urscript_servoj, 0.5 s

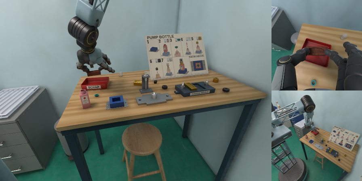R joints -61 70 35 113 12 -39 40, 21 738 119, -12 68 -72, 98 17 1, 49, tips 0 -36 176, 30 94 176, 0 36 178, -30 105 172. Torso joints 770. Base. Camera 183 -10 338, 9 89 -45, 99 -12 -4
servoj([-1.0573, 1.2197, 0.6048, 1.9713, 0.2153, -0.6720, 0.6977])
rq_move(173)
set_thumb([0.000, -0.036, 0.176])
set_index([0.030, 0.094, 0.176])
set_middle([0.000, 0.036, 0.178])
set_ring([-0.030, 0.105, 0.172])
set_torso([0.770])
set_base([0.000, 0.000, 0.0000])

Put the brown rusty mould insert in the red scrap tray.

servoj([-1.0704, 1.2833, 0.6019, 1.9004, 0.1707, -0.6375, 0.6810])
rq_move(198)
set_thumb([0.000, 0.001, 0.161])
set_middle([0.000, -0.020, 0.149])
set_ring([-0.030, 0.109, 0.170])
set_base([0.000, 0.000, 0.0003])
